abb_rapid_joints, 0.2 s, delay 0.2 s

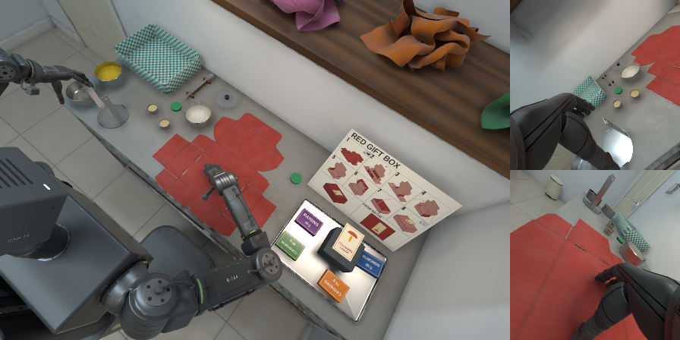R joints 49 34 -76 104 58 -50 -5, 442 -4 12, 1 1 -100, 35 94 2, 81, tips 11 -9 104, 18 89 104, 5 95 104, -11 90 102, -24 88 86. L joints -58 62 85 127 86 -81 9, 326 464 278, 0 0 -100, -100 0 0, 81, tips 13 10 103, 18 -89 104, 3 -90 105, -11 -90 102, -24 -88 86. Torso joints 685. Base. Camera 206 -308 967, 37 19 -91, 61 -79 8
T_ROB_R: MoveAbsJ [49.1,34.0,-75.9,103.7,57.9,-49.9,-4.7], vmax, fine, tool0;
T_ROB_R: g_MoveTo 80.6;
T_ROB_R: Set_thumb [11.2,-9.3,103.5];
T_ROB_R: Set_index [17.8,89.3,104.1];
T_ROB_R: Set_middle [4.5,95.0,103.8];
T_ROB_R: Set_ring [-10.5,90.0,102.1];
T_ROB_R: Set_little [-23.7,87.9,85.7];
T_ROB_L: MoveAbsJ [-58.1,62.0,84.8,127.4,86.1,-80.9,9.5], vmax, fine, tool0;
T_ROB_L: g_MoveTo 80.6;
T_ROB_L: Set_thumb [12.6,10.4,103.3];
T_ROB_L: Set_index [17.7,-89.1,104.2];
T_ROB_L: Set_middle [3.4,-89.5,105.2];
T_ROB_L: Set_ring [-10.5,-90.1,102.1];
T_ROB_L: Set_little [-23.6,-87.9,85.7];
Set_torso [685.3];
Set_base [0.0,0.0,0.0];

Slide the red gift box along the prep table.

T_ROB_R: MoveAbsJ [51.1,40.5,-73.8,111.7,63.3,-52.9,-5.7], vmax, fine, tool0;
T_ROB_R: Set_thumb [13.2,-13.3,102.5];
T_ROB_R: Set_index [17.8,89.0,104.3];
T_ROB_R: Set_middle [2.4,81.5,106.6];
T_ROB_R: Set_ring [-10.6,89.9,102.2];
T_ROB_R: Set_little [-23.7,87.8,85.8];
T_ROB_L: MoveAbsJ [-58.0,61.9,85.0,127.4,86.2,-81.1,9.4], vmax, fine, tool0;
Set_base [0.0,-0.1,0.0];
